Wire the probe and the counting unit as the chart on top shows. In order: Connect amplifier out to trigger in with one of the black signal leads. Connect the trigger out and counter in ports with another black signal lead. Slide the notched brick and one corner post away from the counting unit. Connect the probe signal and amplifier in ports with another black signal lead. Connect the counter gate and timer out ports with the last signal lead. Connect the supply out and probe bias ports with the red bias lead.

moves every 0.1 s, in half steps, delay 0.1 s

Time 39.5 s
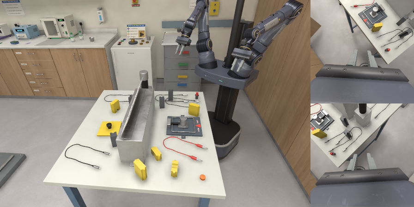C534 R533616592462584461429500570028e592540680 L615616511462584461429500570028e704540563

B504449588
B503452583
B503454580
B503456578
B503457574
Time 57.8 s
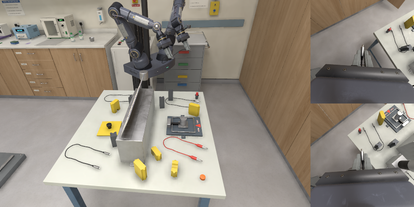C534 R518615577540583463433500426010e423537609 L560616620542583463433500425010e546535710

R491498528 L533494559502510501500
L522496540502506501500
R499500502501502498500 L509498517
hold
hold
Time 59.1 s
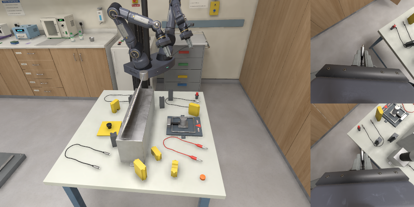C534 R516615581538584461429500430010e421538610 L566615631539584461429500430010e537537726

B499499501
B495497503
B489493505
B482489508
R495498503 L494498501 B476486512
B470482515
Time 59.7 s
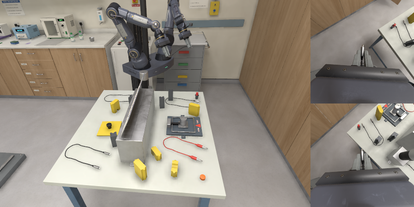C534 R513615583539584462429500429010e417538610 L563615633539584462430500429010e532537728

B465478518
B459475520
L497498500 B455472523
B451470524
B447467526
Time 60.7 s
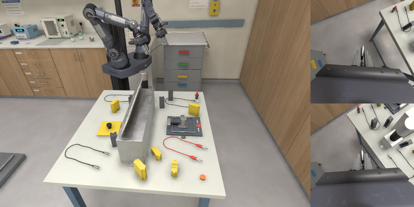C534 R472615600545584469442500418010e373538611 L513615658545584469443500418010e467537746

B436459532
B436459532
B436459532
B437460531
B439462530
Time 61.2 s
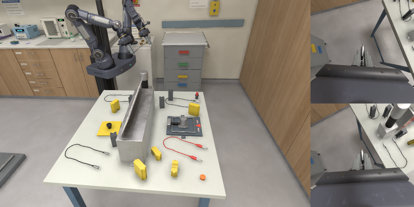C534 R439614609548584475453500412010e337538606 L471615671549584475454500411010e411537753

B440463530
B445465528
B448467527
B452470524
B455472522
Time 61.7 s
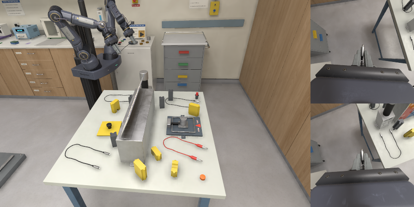C534 R412614612551584480462500407010e311538599 L438615677551584480463500407010e371537753

B460475520
B465479517
B472483514
B477486512
B484490508
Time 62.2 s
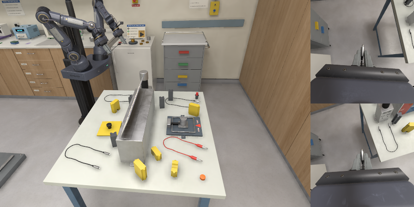C534 R396615613552584483468500405010e298538595 L418615679552584483469500405010e350537751

B489493505
hold
B499497501
B501492501
B501485502
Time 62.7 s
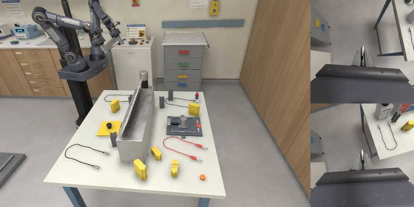C534 R392615613552584484470500405010e294538592 L413615680552584484470500405010e342537750

B501479503
B501473504
B502466506
B502460507
B502456507
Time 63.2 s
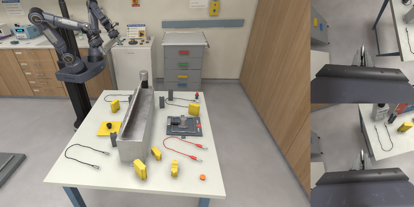C534 R390614603552584484471500404010e292538581 L410615670552584484471500404010e339537740

B503450507
B503446508
B503442509
B503437510
B504433511
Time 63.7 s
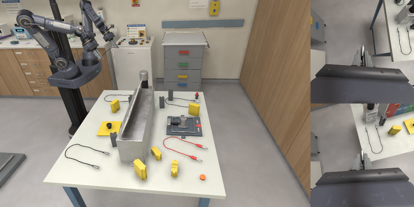C534 R385615577553584486474500403010e288538550 L403615645553584486475500403010e329537709

B504430511
B504429511
B504426512
B505424512
B505424512
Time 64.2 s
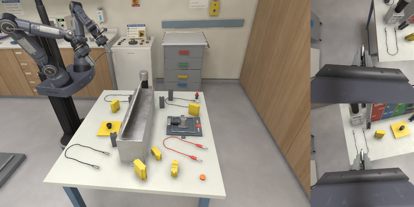C534 R381614548553584488477500403010e285538520 L396615616553584488478500402010e321537681

B505422512
B504422512
B504424512
B504422512
B505423512
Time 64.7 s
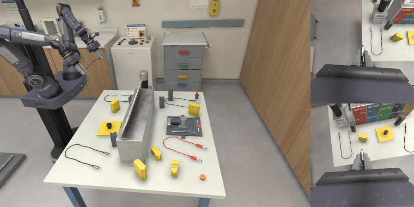C534 R377615512554584490482500402010e282538481 L389615581554584490482500402010e311537643

B504427511
B504428512
B504431511
B504434511
B503439509
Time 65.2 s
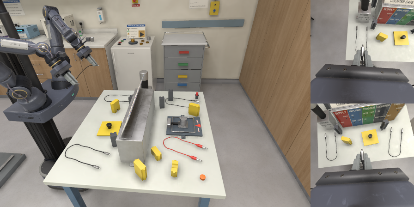C534 R375615478554584492486500401010e282538443 L384615548554584493486500401010e304537606

B503443509
B503448508
B503451508
B502457507
B502464506
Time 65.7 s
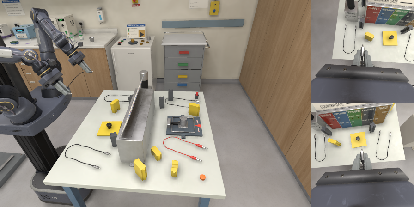C534 R374615452554584494489500401010e282538414 L382615522554584494490500401010e299537578

B502469505
B501475504
B501481503
B500487502
hold
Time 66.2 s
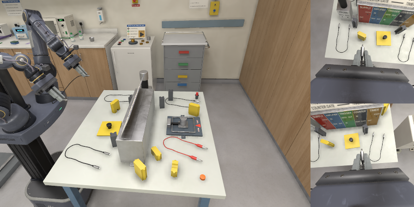C534 R374615439554584495491500400010e283538399 L380615508554584495491500400010e297537563

hold
hold
hold
hold
R518504496 L514508489
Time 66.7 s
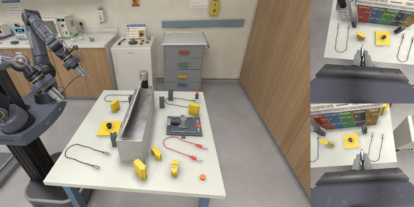C534 R374615438554584495491500400010e283538397 L380615507554584495491500400010e297537562

R541508491 L532516479
R573516487 L558530463
R596520482 L576540453
R606522480 L585546446
R608520480 L587546445
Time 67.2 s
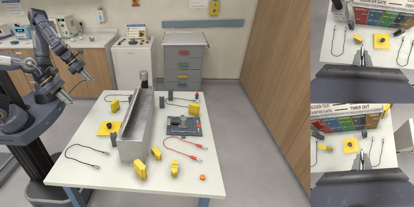C534 R387618435554584495491500400010e294535402 L391620501554584496492500400010e314536556

R602520481 L585544446500502498500
R600520481 L585544446
R601518483500502498500 L585544446
R601518483 L586546443
R581516485 L583544446
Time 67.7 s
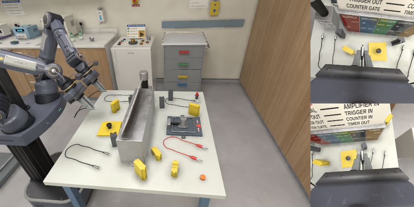C534 R415623430554584495490500400010e318537409 L413633487554584495491500400010e342541542

R555510489 L574546452500502500500
R526502497 L558558463
R508498500500500500500 L544576477
L526590488
R496498501 L518596496
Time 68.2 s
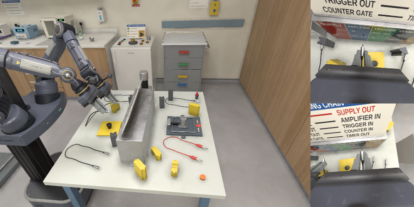C534 R428626428554584495490500401010e329541411 L431648476554584495490501400010e360553529

L516592499e542550467
L520578498
L522558499
L522536499
L518518500
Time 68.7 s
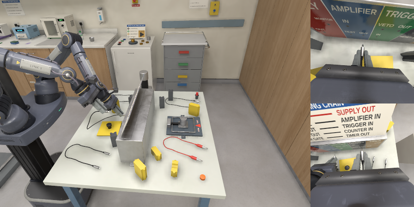C534 R428626428554584495490500401010e329541411 L437670475554584495490501401010e369565520

L514506499
hold
hold
hold
hold
hold
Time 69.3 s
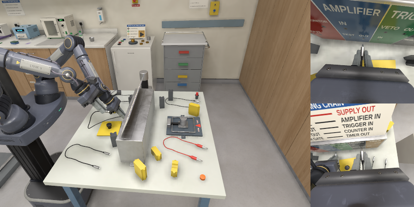C534 R428626428554584495490500401010e329541411 L440672474554584495490500401010e371568520

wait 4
R496498501
hold
hold
hold
L502498502
L508498500
L514498499
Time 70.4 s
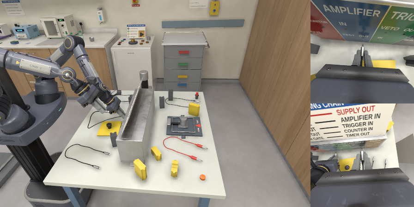C534 R428626428554584495490500401010e329541411 L441672474554584495490500401010e372568520

L518498498
L518498498
L514498499
L512498500
L510498500
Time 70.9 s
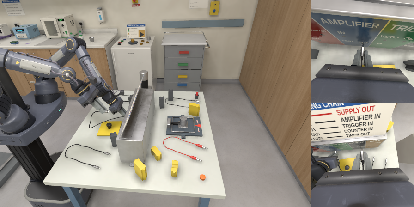C534 R428626428554584495490500401010e329541411 L445672474554584495490501401010e373571520

L508498500
hold
L506498499
hold
hold
hold
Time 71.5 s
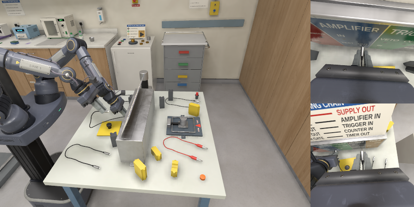C534 R427626428554584495490500401010e329541411 L446672474553584495490501400010e374572520

L510496500
L516496499
L516496499
hold
L508496500
L502496502
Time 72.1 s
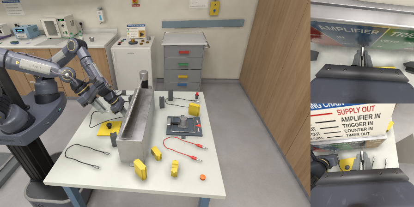C534 R427626428554584495490500401010e329541411 L447673474552585495490501400010e375573521

hold
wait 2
L502496500500500498510
L502496500500500498508
hold
hold
